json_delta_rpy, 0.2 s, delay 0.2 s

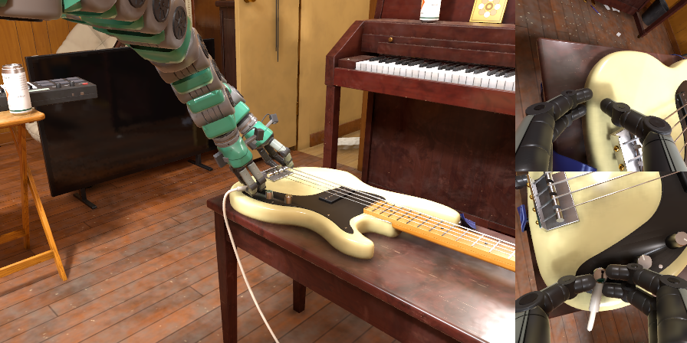R 716 270 552, 42 7 -91, 10 -99 -2, 8, tips 0 -15 130, 12 13 131, -12 8 130. L 881 393 542, 59 -39 -70, 0 -87 49, 12, tips 0 7 141, 12 -18 146, -12 -26 146. Camera 307 -663 1001, 38 85 -37, 91 -42 -1

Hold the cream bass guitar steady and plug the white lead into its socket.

{"right": {"position": {"x": 0.3, "y": -1.2, "z": 3.2}, "grip": 0.11, "thumb": {"thumb_x": 0.0, "thumb_y": -2.2, "thumb_z": 0.2}, "index": {"index_x": 0.0, "index_y": 1.9, "index_z": 0.1}, "middle": {"middle_x": 0.0, "middle_y": 2.9, "middle_z": 0.2}}, "left": {"position": {"x": -0.1, "y": -0.1, "z": 3.1}, "grip": 0.39, "thumb": {"thumb_x": 0.0, "thumb_y": 6.0, "thumb_z": -0.6}, "index": {"index_x": 0.0, "index_y": -2.8, "index_z": -0.2}, "middle": {"middle_x": 0.0, "middle_y": -1.1, "middle_z": -0.9}}}
